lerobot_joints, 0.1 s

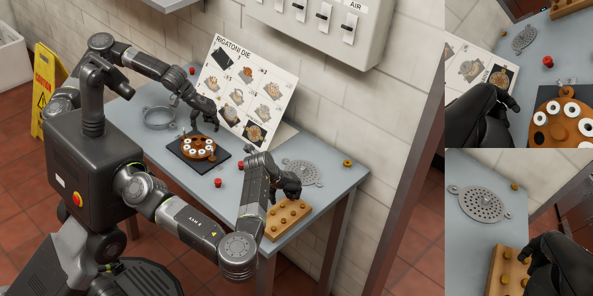R joints 136 88 -121 126 62 -74 61, 441 -398 70, 0 0 -100, 95 -32 0, 37, tips 15 11 124, 15 82 126, 6 44 74, -10 40 66, -22 39 60. L joints 112 34 -97 112 80 -53 33, 477 9 82, 0 0 -100, -63 77 0, 39, tips 15 -9 125, 15 -83 125, 6 -43 70, -10 -40 62, -22 -40 56. Torso joints 184. Base. Camera -430 -1054 1245, 51 54 -67, 73 -68 0
{"right_j1.pos": 136.0, "right_j2.pos": 87.6, "right_j3.pos": -121.4, "right_j4.pos": 126.4, "right_j5.pos": 62.4, "right_j6.pos": -73.7, "right_j7.pos": 61.0, "right_grip.pos": 38, "right_thumb_x.pos": 14.5, "right_thumb_y.pos": 11.2, "right_thumb_z.pos": 124.3, "right_index_x.pos": 14.9, "right_index_y.pos": 82.4, "right_index_z.pos": 125.7, "right_middle_x.pos": 6.1, "right_middle_y.pos": 43.6, "right_middle_z.pos": 74.1, "right_ring_x.pos": -9.8, "right_ring_y.pos": 40.2, "right_ring_z.pos": 65.7, "right_little_x.pos": -21.5, "right_little_y.pos": 39.0, "right_little_z.pos": 59.8, "left_j1.pos": 111.9, "left_j2.pos": 34.1, "left_j3.pos": -97.3, "left_j4.pos": 111.9, "left_j5.pos": 80.3, "left_j6.pos": -53.3, "left_j7.pos": 33.0, "left_grip.pos": 41, "left_thumb_x.pos": 15.1, "left_thumb_y.pos": -8.8, "left_thumb_z.pos": 124.6, "left_index_x.pos": 15.4, "left_index_y.pos": -83.2, "left_index_z.pos": 125.5, "left_middle_x.pos": 6.3, "left_middle_y.pos": -43.4, "left_middle_z.pos": 70.5, "left_ring_x.pos": -10.4, "left_ring_y.pos": -40.4, "left_ring_z.pos": 62.4, "left_little_x.pos": -21.7, "left_little_y.pos": -39.8, "left_little_z.pos": 56.2, "t1.pos": 184.5, "forward.pos": 0.0, "left.pos": 0.0, "turn_left.pos": 0.0}

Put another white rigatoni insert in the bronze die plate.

{"right_j1.pos": 136.1, "right_j2.pos": 87.6, "right_j3.pos": -121.3, "right_j4.pos": 126.4, "right_j5.pos": 62.4, "right_j6.pos": -73.8, "right_j7.pos": 60.9, "right_grip.pos": 39, "right_thumb_x.pos": 14.7, "right_thumb_y.pos": 10.6, "right_thumb_z.pos": 124.3, "right_index_x.pos": 14.9, "right_index_y.pos": 82.6, "right_index_z.pos": 125.8, "right_middle_x.pos": 6.4, "right_middle_y.pos": 43.4, "right_middle_z.pos": 74.0, "right_ring_x.pos": -9.8, "right_ring_y.pos": 40.2, "right_ring_z.pos": 65.5, "right_little_x.pos": -21.3, "right_little_y.pos": 39.0, "right_little_z.pos": 59.8, "left_j1.pos": 113.2, "left_j2.pos": 40.5, "left_j3.pos": -98.0, "left_j4.pos": 113.3, "left_j5.pos": 82.3, "left_j6.pos": -53.6, "left_j7.pos": 30.3, "left_grip.pos": 49, "left_thumb_x.pos": 15.2, "left_thumb_y.pos": -4.6, "left_thumb_z.pos": 124.6, "left_index_x.pos": 15.5, "left_index_y.pos": -87.9, "left_index_z.pos": 125.9, "left_middle_x.pos": 6.3, "left_middle_y.pos": -43.5, "left_middle_z.pos": 73.6, "left_ring_x.pos": -10.4, "left_ring_y.pos": -40.4, "left_ring_z.pos": 64.5, "left_little_x.pos": -22.1, "left_little_y.pos": -40.5, "left_little_z.pos": 57.4, "t1.pos": 184.0, "forward.pos": -0.1, "left.pos": 0.0, "turn_left.pos": 0.0}
